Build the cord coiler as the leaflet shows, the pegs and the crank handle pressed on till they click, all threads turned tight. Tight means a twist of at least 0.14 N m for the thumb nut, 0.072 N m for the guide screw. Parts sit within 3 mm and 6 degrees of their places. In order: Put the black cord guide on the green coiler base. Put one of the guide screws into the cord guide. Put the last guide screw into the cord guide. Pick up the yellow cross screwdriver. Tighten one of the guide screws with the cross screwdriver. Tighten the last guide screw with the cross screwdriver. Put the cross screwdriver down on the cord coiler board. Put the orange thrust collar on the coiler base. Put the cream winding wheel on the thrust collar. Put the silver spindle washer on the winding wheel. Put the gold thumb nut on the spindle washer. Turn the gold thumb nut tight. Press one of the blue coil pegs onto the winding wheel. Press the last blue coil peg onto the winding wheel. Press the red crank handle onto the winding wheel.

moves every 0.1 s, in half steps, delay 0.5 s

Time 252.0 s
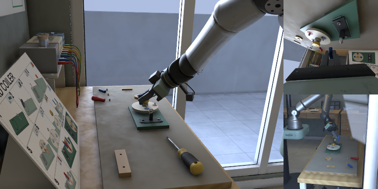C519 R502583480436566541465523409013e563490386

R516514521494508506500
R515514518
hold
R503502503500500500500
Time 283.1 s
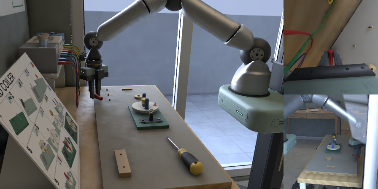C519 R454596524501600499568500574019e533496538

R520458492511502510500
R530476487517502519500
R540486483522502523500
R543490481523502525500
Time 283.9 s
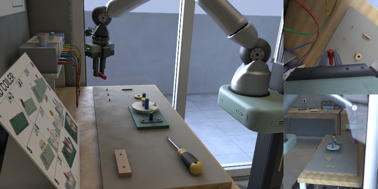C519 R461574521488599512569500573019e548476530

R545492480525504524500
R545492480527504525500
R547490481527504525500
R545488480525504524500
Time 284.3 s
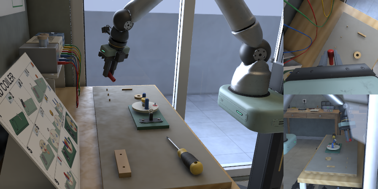C519 R471572517469590530570501572019e560466518

R545488480525502526500
R548488479527502527500
R548488479527504525500
R546488478527504525500
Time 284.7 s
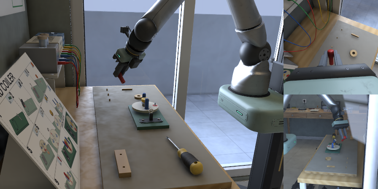C519 R481570512454575548572500570019e569462505

R546488478527504525500
R549488477525504524500
R550488478525502524500
R548490479525502524500
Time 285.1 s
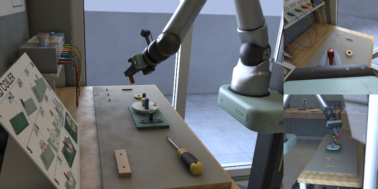C519 R492567507442554561573500569019e573462496

R543504479522504521500
R539522480518504515500
R533546484510502508500
R526560488
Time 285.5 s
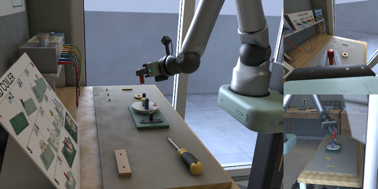C519 R503564502435529571574500567019e574466485

R517552493502500501500
R510534495
R505518498
hold
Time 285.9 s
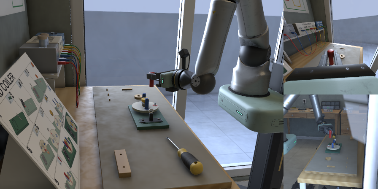C519 R512569498434511574575501566019e571476472

hold
hold
R500504500502500501500
R501510498506500502500
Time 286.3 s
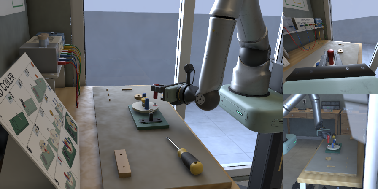C519 R515577497434510574575500566019e568483466

R501514498508500503500
R501516498508500503500
R500518500
R500516500
R500512500
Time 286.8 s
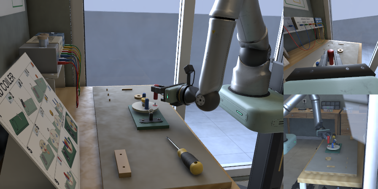C519 R515578497434509575575500566019e567485464

hold
R500502500
R500502500
hold
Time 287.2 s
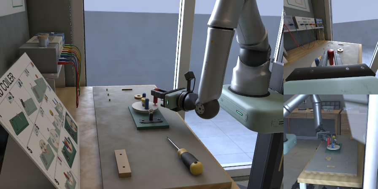C519 R515582496434505575575498566019e565490461

hold
hold
R500504500
R500508500
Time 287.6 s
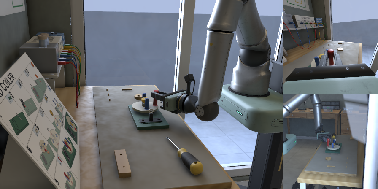C519 R515583496434505575575498566019e565490460

R500510500
R500512500
R500514500501500498500
R500514500
R500516500
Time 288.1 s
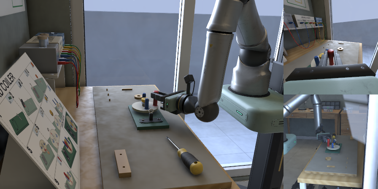C519 R515584496434505575575498566019e564491460

hold
hold
hold
R500518500
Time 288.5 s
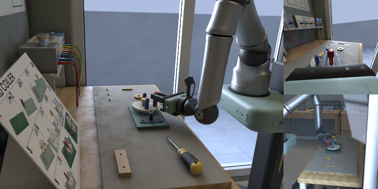C519 R515584496434503575575499566019e564493459

hold
hold
hold
R500514500
R500512500
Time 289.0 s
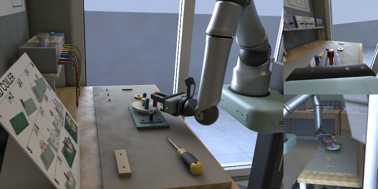C519 R515584496434502575575499566019e564494458

R500504500
R500498500
R500494500
R500492500
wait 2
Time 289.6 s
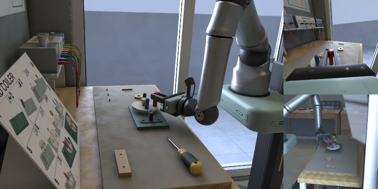C519 R515584496434503575575498566019e564493459

hold
R503500499
R503504499501500503510
R502504501500500500509
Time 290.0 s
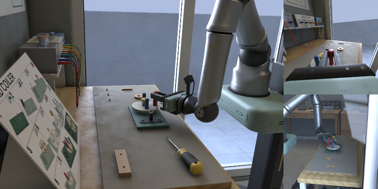C519 R514583496434506575575497566019e565491460

hold
hold
hold
hold
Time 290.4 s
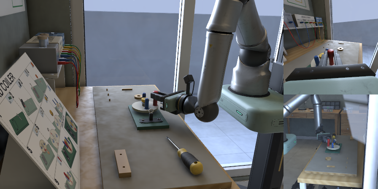C519 R515584496434505575575498566029e564491460

R504492495
R508480490500500500512
R521464478
R532450465500500500514
R539444457
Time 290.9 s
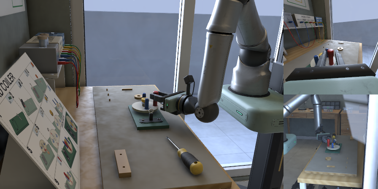C519 R515584497434505575575497566028e564491460

R540446455500500500506
R532458465
R519474477
R508488490
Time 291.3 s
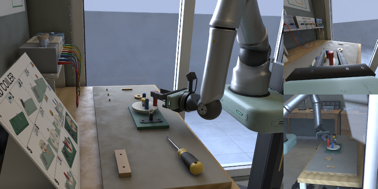C519 R518578493434506575575497567053e570484462

R503496497
hold
hold
hold
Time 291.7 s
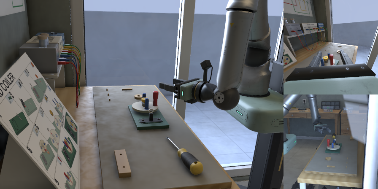C519 R526567484434506575575497567060e578477464

hold
hold
hold
hold
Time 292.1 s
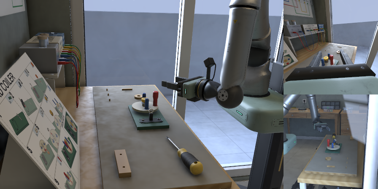C519 R526566483434506575575497567060e578477464

hold
hold
hold
hold
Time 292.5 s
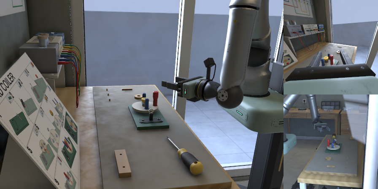C519 R526566483434505575575497566060e578477464

hold
hold
hold
hold
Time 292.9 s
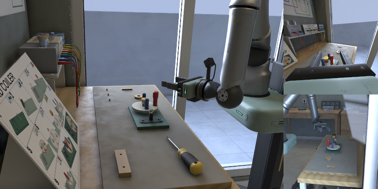C519 R526566483434505575575497566060e578477464

done
